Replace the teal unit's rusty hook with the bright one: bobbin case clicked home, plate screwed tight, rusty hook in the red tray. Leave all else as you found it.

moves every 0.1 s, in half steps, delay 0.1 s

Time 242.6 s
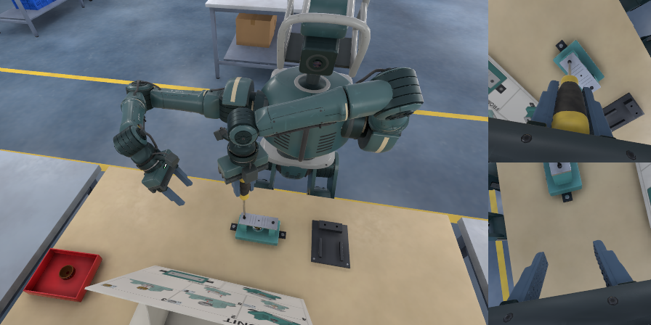C548 R457668371549587491481500402059e414636448 L499651361500600500577500563029e571579371

L500502500500434500500
L500500500500476500500
hold
hold
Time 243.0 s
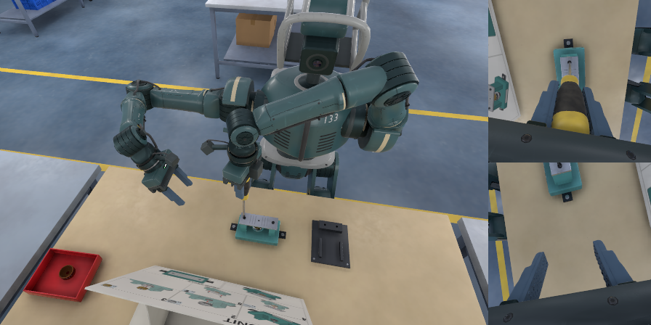C548 R457668371549587491481500402059e414636448 L499651361500600500546500589029e570578374

L500504500500520500500
L500508500500544500500
L500508500500578500500
L500506500502604501500
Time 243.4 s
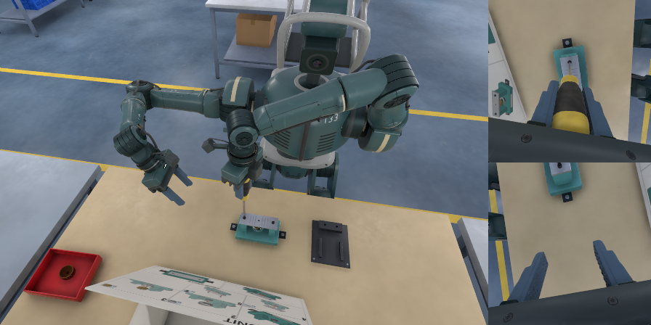C548 R457668371549587491481500402059e414636448 L499652361500600500564500577029e571580371

L500506500502618501500
L500504500502622501500
L502504501502624501500
L502504501502624501500e506530468
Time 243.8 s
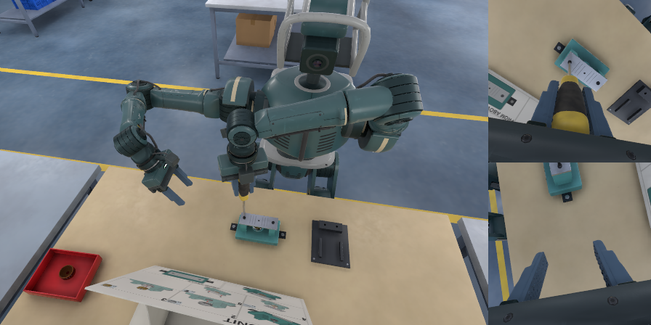C548 R457668371549587491481500402059e414636448 L499652361500600500600500502029e573586362

L500504500502624501500
L501504498503624500500
L501504498503624500500
L503504500502622501500
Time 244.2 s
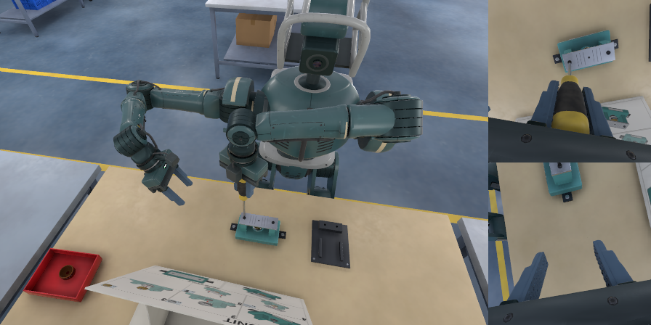C548 R457668371549587491481500402059e414636448 L499652361500600500564500423029e573593356

L503504500502622501500
L501504498503622500500e500530480
L501504498501622498500
L501504498500622500500
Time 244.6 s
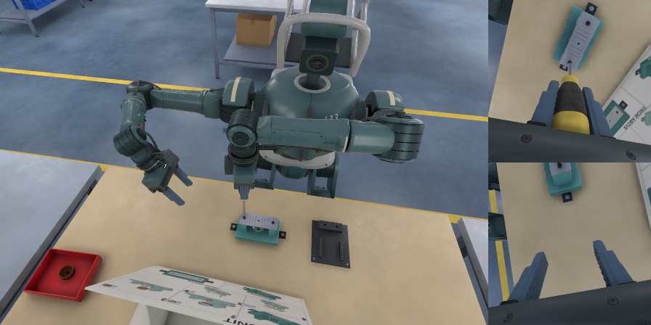C548 R457668371549587491481500402059e414636448 L499652361500600500481500402029e573599352

L501504498500624500500
L500504497503622500500
L500504497501622498500
L501504498500622500500e497522490
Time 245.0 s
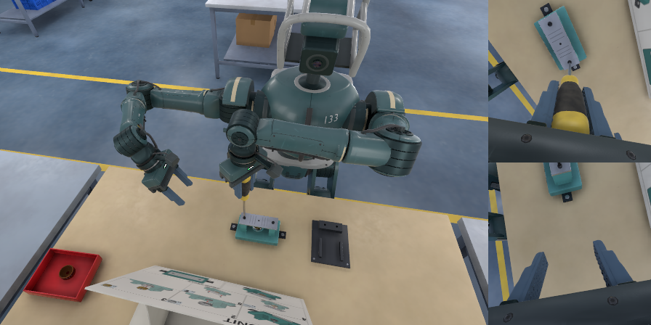C548 R457668371549587491481500402059e414636448 L499652361500600500411500454029e572606349

L501504498500622500500
L501504498500624500500
L500504497501624498500
L498502499500606500500
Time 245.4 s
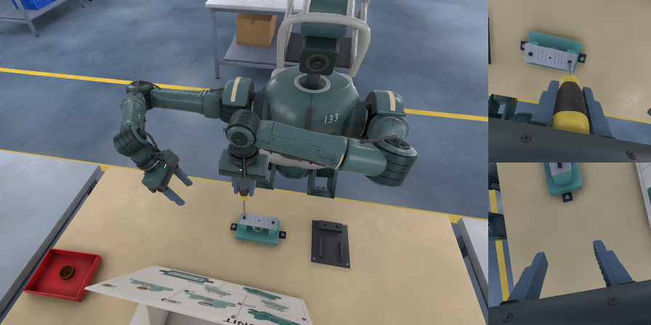C548 R457668371549587491481500402059e414636448 L499652361500600500409500541029e572610347

L500496500500526500500
L501490498498438499500
L501490498498394499500
L502496501500386500500e507472508
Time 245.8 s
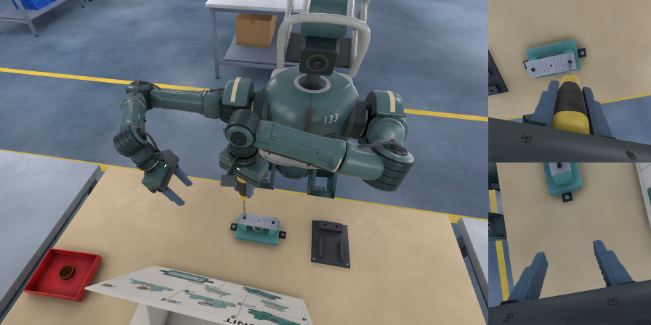C548 R457668371549587491481500402059e414636448 L499651361500600500409500540029e571609348

L502500501500386500500
L500500500500384500500
L500498500500384500500
L502498501500384500500
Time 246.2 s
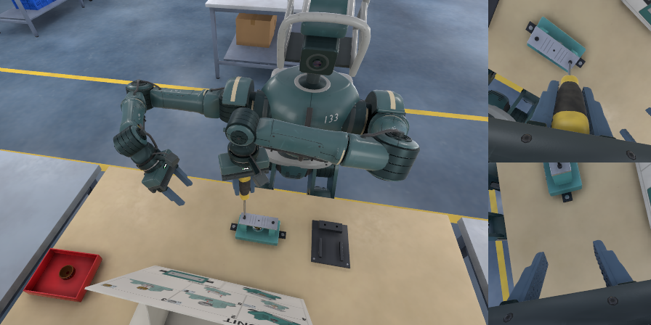C548 R457668371549587491481500402059e414636448 L499651361500600500409500459029e573603350

L502500501498386499500
L500500500498384499500e504468518
L499498502500386500500
L499498502500384500500
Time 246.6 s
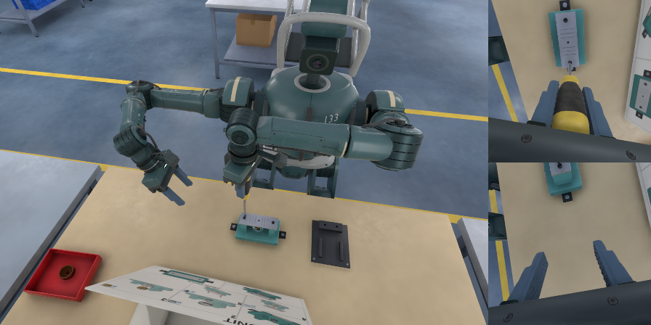C548 R457668371549587491481500402059e414636448 L499651361500600500470500404029e574597353

L500500500498384499500
L500500500498386499500
L499498502498386499500
L499500502498384499500
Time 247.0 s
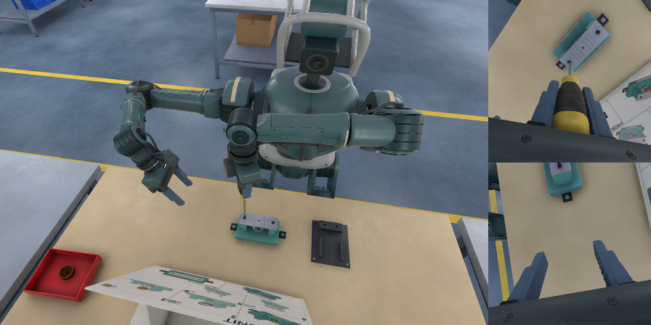C548 R457668371549587491481500402059e414636448 L499651361500600500552500415029e574592357

L497500500499384502500e498466530
L499500502499384502500
L500498500500386500500
L500500500501384498500
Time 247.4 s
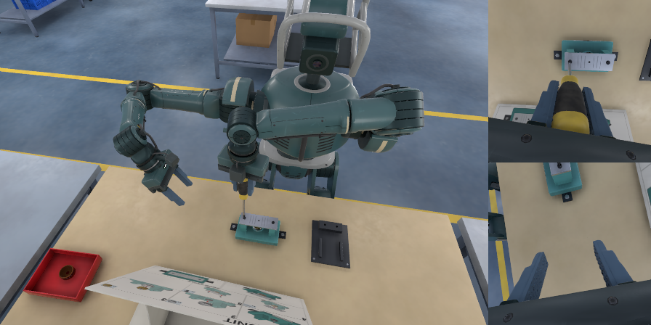C548 R457668371549587491481500402059e414636448 L499651361500600500599500483029e573585363

L498500499500384497500
L498502499498384499500
L498502499498384499500
L500502500500392500500e488476543
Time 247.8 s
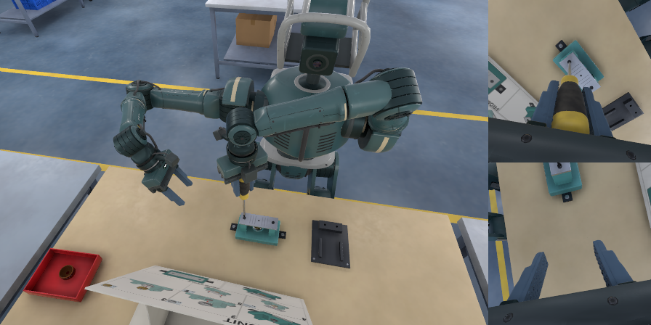C548 R457668371549587491481500402059e414636448 L499651361500600500577500563029e571580371

L500500500500432500500
hold
hold
L500500500500500500500
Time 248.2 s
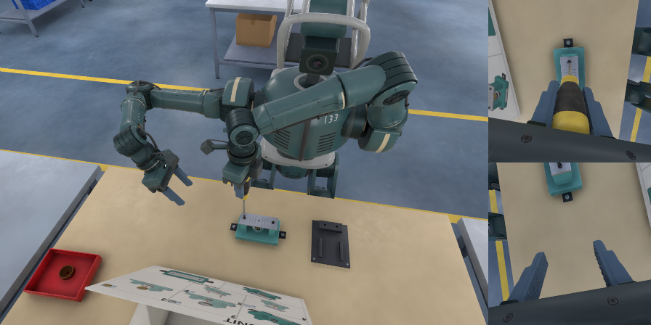C548 R457668371549587491481500402059e414636448 L499651361500600500546500589029e570578375

hold
hold
L500506500500520500500
L500510500500544500500
L500508500500578500500
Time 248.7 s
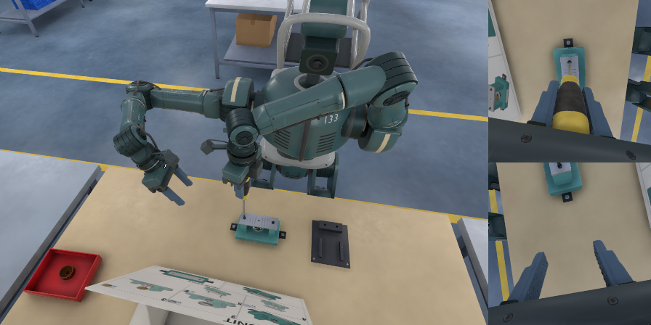C548 R457668371549587491481500402059e414636448 L499652361500600500554500584029e570579373

L500506500502606501500
L500506500502618501500
L502506501502620501500
L502506501502622501500
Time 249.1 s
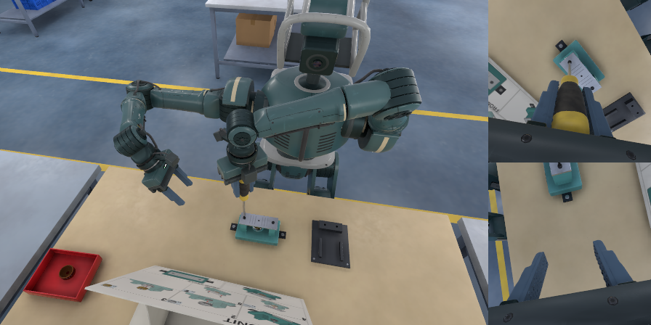C548 R457668371549587491481500402059e414636448 L499652361500600499597500524029e572584365

L501506498502624501500
L501506498503624500500
L501506498503624500500e504532471
L501506498502622501500
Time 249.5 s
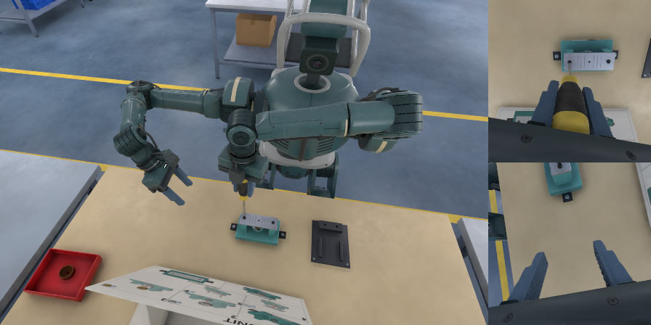C548 R457668371549587491481500402059e414636448 L499652361500600499579499439029e573591358

L503506500502622501500
L501506498502624501500
L501506498503622500500
L501506498501622498500
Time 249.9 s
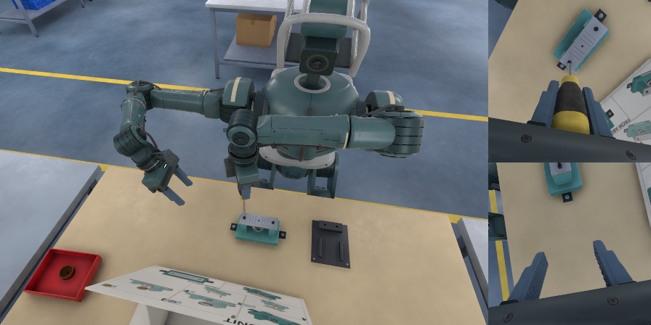C548 R457668371549587491481500402059e414636448 L499652361500600500502500400029e574598353

L501506498500622500500e497528483
L501506498500624500500
L501506498501624498500
L500506497501622498500
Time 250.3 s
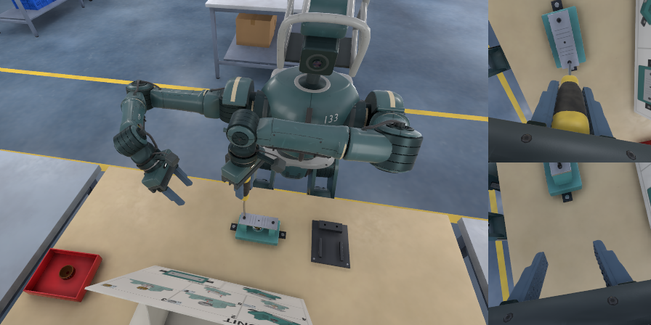C548 R457668371549587490481500402059e414636448 L499652361500600499423499436029e573604350

L501506498501622498500
L501506498500622500500
L501506498500622500500e496522492
L500506497501622498500
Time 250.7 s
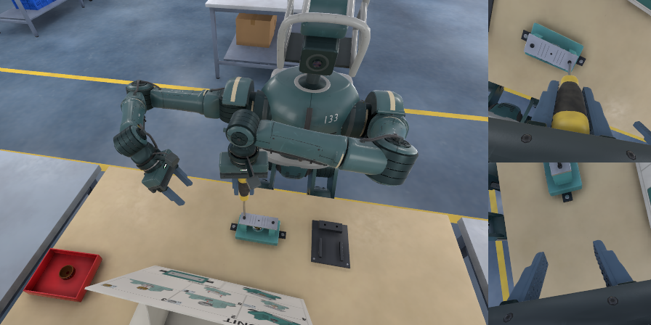C548 R457668371549587491481500402059e414636448 L499652361499600499402499519029e572609347

L498506499501608498500
L501500498500524500500
L503492500498438499500
L503492500498394499500
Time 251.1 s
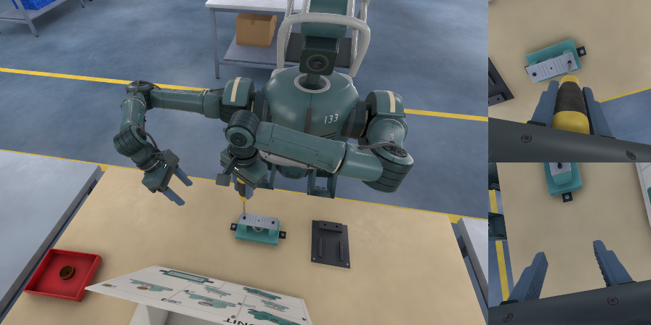C548 R457668371549587491481500402059e414636448 L499652361499600500418500558029e572610347

L500494500498388499500
L500498500500386500500e506472509
L500500500500384500500
L502500501500384500500
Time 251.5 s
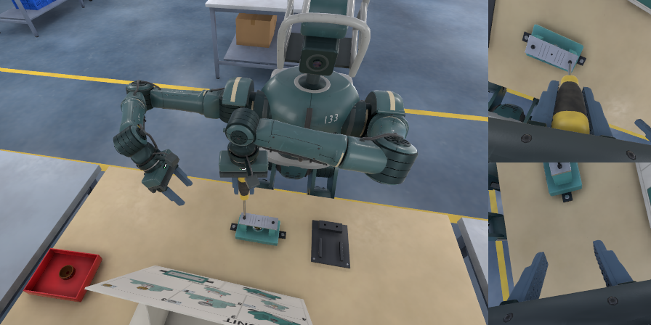C548 R457668371549587491481500402059e414636448 L499651361500600500402500479029e573605349

L502500501500386500500
L500498500500384500500
L500498500500384500500
L499500502500386500500e503468520
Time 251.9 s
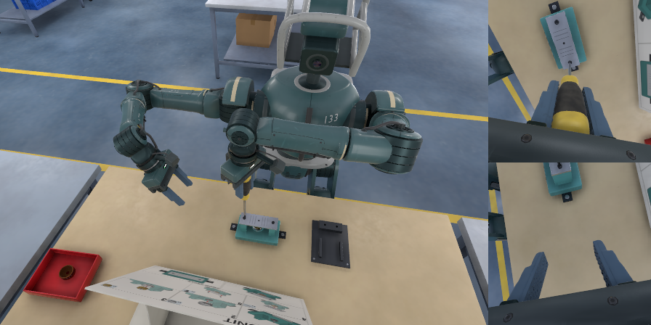C548 R457668371549587491481500402059e414636448 L499651361500600500451500413029e573600351

L499500502498384499500
L499498502498384499500
L500498500498386499500
L500500500500384500500
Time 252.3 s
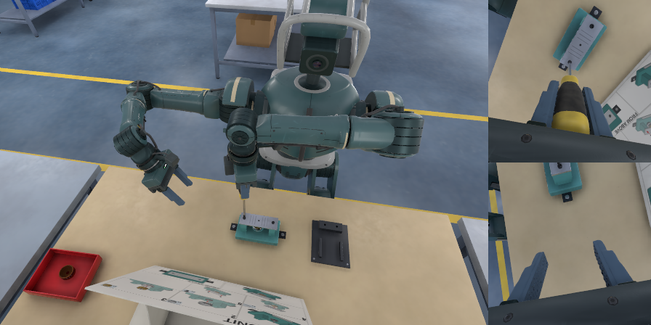C548 R457668371549587491481500402059e414636448 L499651361500600500533500406029e574593356

L499500502500384500500
L499500502498386499500
L497500500498386499500
L498500499498386499500e495468534
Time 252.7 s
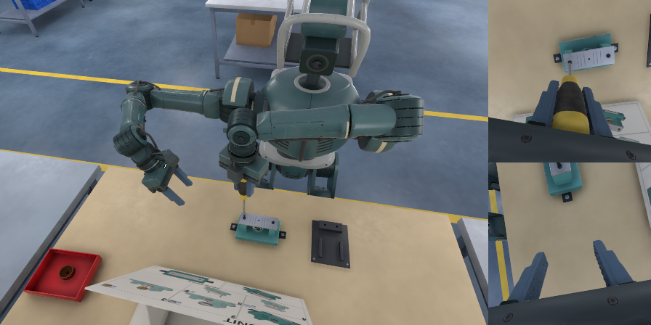C548 R457668371549587491481500402059e414636448 L499651361500600500593500463029e573587361

L500500500500384500500
L500500500500384500500
L500502500498384499500
L498502499498386499500
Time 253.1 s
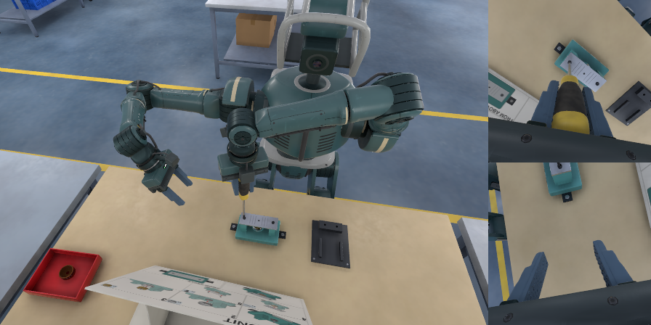C548 R457668371549587491481500402059e414636448 L499651361500600500589500546029e572581369

L498500499500394500500
L500500500500432500500
L500500500500474500500
hold
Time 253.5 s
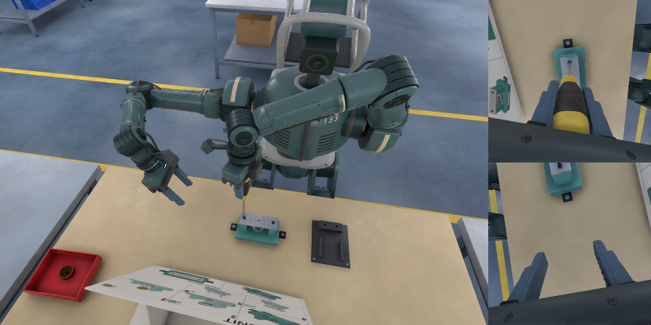C548 R457668371549587491481500402059e414636448 L499652361500600500546500589029e570578374

hold
L500506500500520500500
L501512498500544500500
L500510500502576501500e506516475
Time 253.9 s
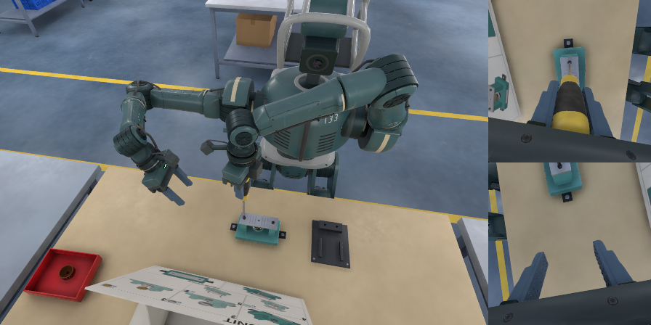C548 R457668371549587491481500402059e414636448 L499652361500600500554500584029e570579372

L500510500502602501500
L500508500502616501500
L500508500502620501500
L502508501502620501500
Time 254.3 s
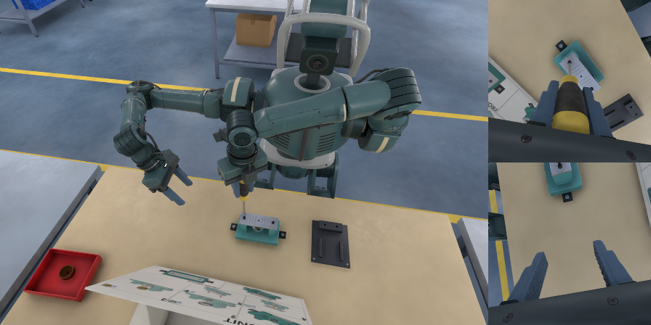C548 R457668371549587491481500402059e414636448 L499652361500600500597500526029e572585365

L502508501502618501500
L503508500502618501500
L501508498502620501500e505530469
L501508498502618501500e503530472
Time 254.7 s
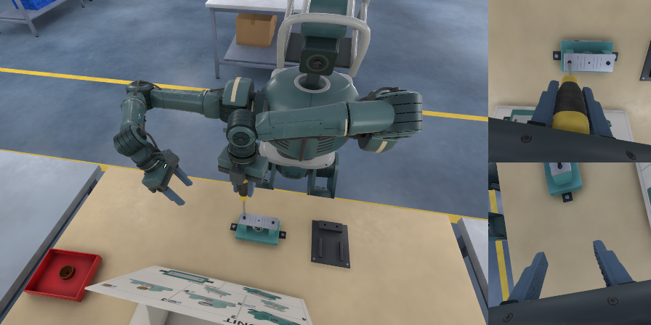C548 R457668371549587490481500402059e414636448 L499652361500600500582500443029e574591358

L500508500500618500500e500532476
L501508498500620500500e500534476
L501508498503620500500e500534476
L501508498503620500500
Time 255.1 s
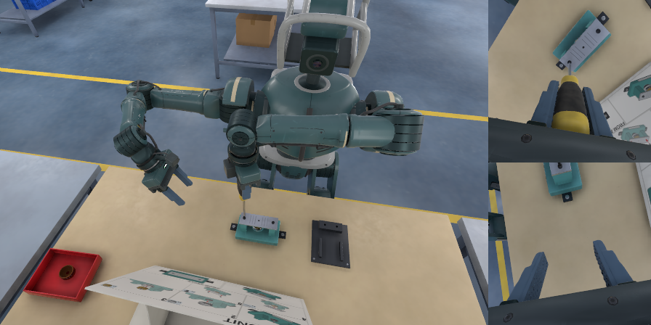C548 R457668371549587491481500402059e414636448 L499652361500600499509499400029e574597353

L501508498503618500500
L501508498502620501500
L501508498500620500500
L501508498500622500500
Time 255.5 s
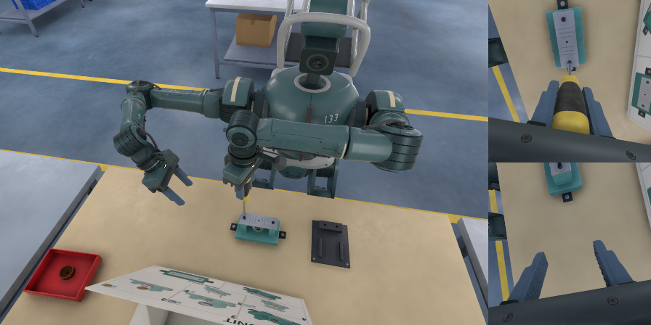C548 R457668371549587491481500402059e414636448 L499652361499600500432499427029e573603350

L501508498501618498500
L501508498501592498500
L500508500501562498500
L500500500500478500500
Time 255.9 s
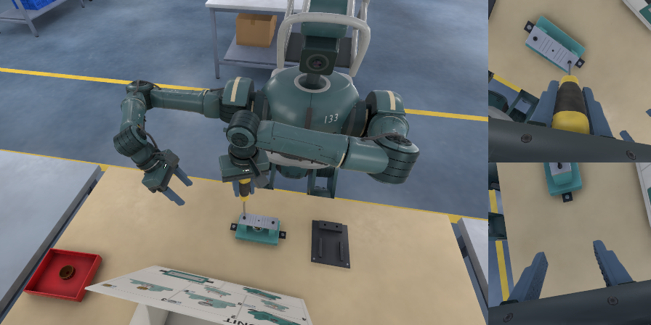C548 R457668371549587491481500402059e414636448 L499652361499600500401499489029e572608348

hold
hold
hold
hold
L500498500500506500500
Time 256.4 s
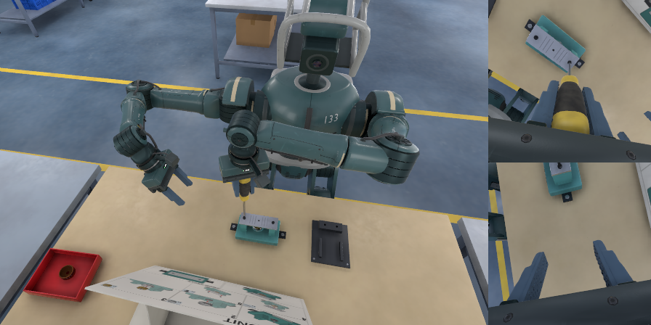C548 R457668371549587491481500402059e414636448 L499652361500600500403500476029e573607348

L500498500500512500500
L500492500500510500500
L500486500
L503480500499502504500
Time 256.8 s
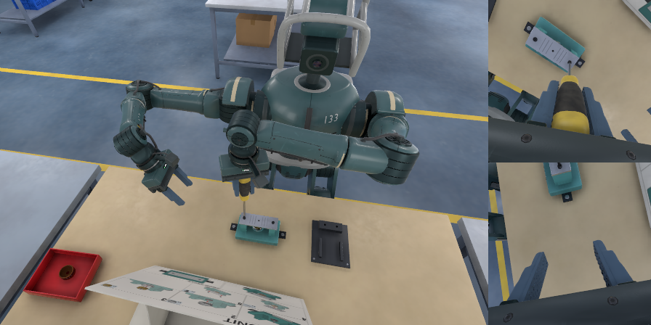C548 R457668371549587491481500402059e414636448 L499651361500600500402500481029e573606348

R503498500500500500496 L508478499498504513500
R512490497501498496500 L519486494498510533500
R526476492499496492500 L531498495497516552500
R545456483497494483500 L540506492496518564500
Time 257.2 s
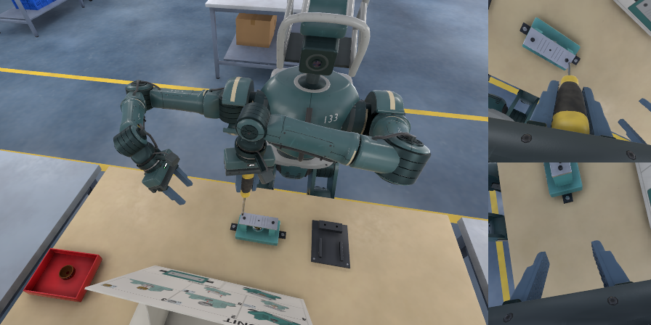C548 R458667371551585491482501402055e414636447 L502648360483598499402483487029e587608343

R564438477498490476500 L541508495496520564500
R573430474498488472500 L530510500497516548500
R576426474497488470500 L519512501499510529500
R573426474497488470500 L507510500499504512500
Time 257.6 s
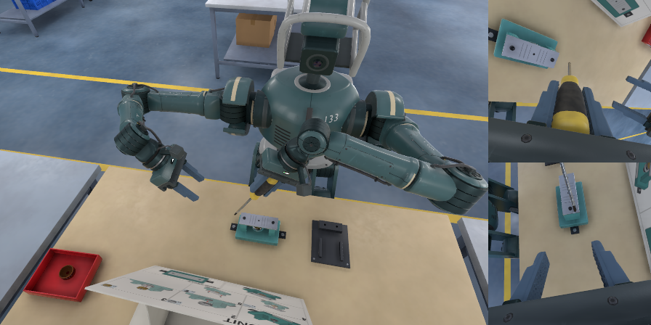C548 R472654366566575494489501401055e413634436 L509650359445584500416445499029e610621337

R575426475497488470500 L502504501
R574442477497490473500
R572466483497494480500
R571502490498496489500
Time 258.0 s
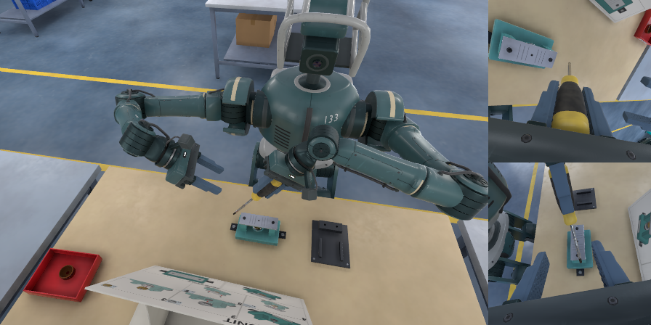C548 R488640361579561498497501400055e414631425 L510651360443582500418443500029e611622337

R571528495499498494500e503496475
R554534497
R536524499
R517514500
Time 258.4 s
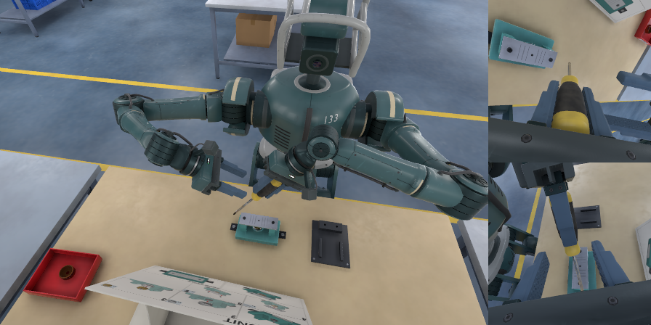C548 R501645360582558499499500400055e415631420 L510651360443582500418443500029e611622337

hold
hold
hold
R510508500
R520516500501500498500
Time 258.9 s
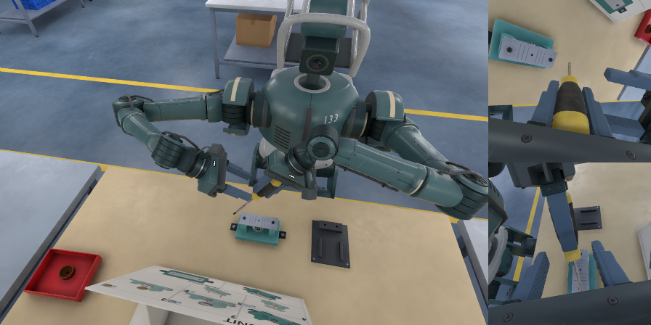C548 R503646360582558499499500400055e415631420 L510651360443582500418443500029e611622337

R528524498
R531526498
R530524500
R524520500
